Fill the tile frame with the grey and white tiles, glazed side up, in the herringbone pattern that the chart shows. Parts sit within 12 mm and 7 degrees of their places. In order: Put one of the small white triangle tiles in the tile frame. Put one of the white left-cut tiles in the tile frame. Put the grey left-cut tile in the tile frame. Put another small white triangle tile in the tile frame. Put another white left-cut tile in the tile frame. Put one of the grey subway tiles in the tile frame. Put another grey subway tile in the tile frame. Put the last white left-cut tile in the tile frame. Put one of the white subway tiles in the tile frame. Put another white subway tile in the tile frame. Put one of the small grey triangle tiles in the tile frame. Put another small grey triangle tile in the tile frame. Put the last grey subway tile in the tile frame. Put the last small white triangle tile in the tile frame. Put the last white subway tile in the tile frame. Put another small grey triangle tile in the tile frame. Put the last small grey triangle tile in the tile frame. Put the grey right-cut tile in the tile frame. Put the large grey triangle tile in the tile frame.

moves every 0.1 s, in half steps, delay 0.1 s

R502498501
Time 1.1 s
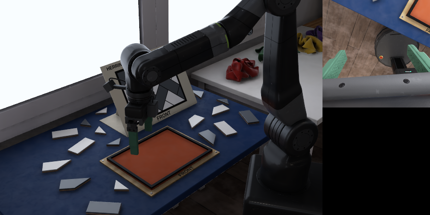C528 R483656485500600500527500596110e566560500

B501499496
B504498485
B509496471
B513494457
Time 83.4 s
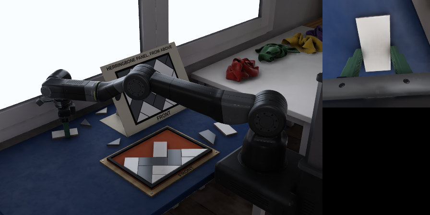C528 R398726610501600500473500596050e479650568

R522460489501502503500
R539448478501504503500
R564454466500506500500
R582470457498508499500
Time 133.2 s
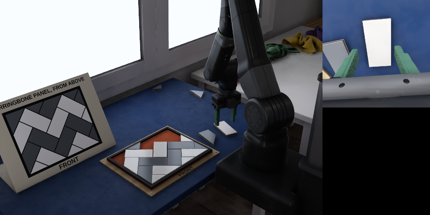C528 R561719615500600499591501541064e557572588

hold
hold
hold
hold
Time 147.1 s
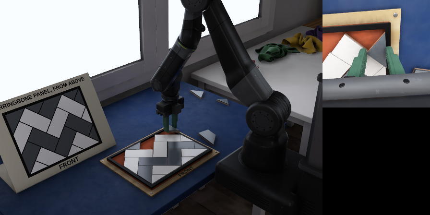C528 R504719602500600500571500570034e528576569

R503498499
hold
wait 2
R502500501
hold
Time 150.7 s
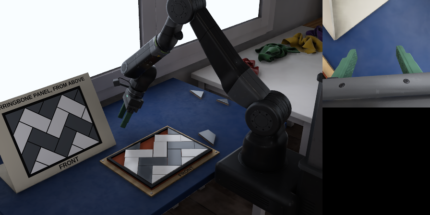C528 R451716614454588487473500596070e518588579

R401508489486442527500
R417508487485450521500
R443506488490464515500
R467504492493478510500
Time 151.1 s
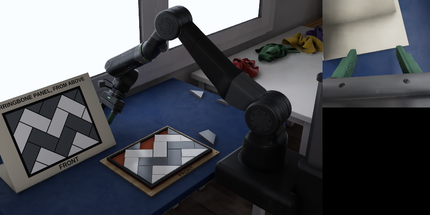C528 R430719612451577459436500577070e508605589

R486498495494490505500
hold
R503498499
hold
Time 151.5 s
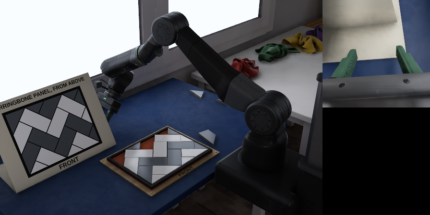C528 R427719612452574454431501573070e505610591

R501500498
R498506496
R495512494
R492518490
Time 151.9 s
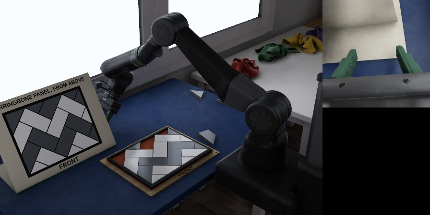C528 R427720611452574454431501573070e505611591

R491522489
R492518490
R496512492
R498510496
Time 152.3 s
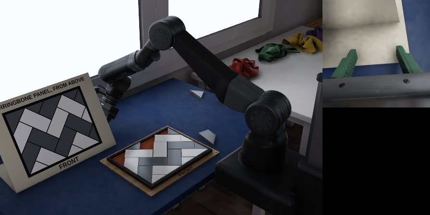C528 R424724609452574454431501573070e502614590

R501510498
R505508503
R510508507
R519508518501500498500
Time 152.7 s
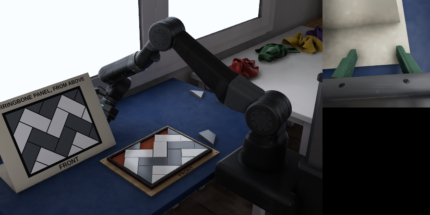C528 R424725609451574453431500572070e502615591

R531508529
R543508539
R552508545
R558508554
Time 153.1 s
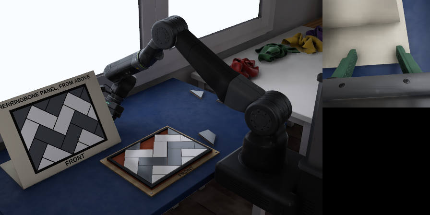C528 R430725615451574453431500573070e505615594

R561508556
R563508557
R563508557
R563508557
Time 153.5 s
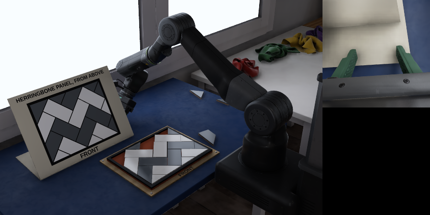C528 R443725627451573453431500573070e511614601

R563508557
R563508557
R563508557
R563508557
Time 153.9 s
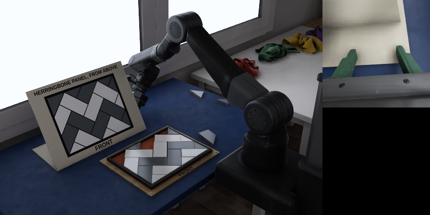C528 R455725640451573453431500572070e518615609

R563508557
R560508558
R560508558
R563508557
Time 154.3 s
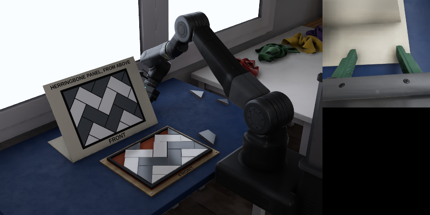C528 R467725652451573453431500572070e525617616

R564508556
R561508556
R561508556
R561508556
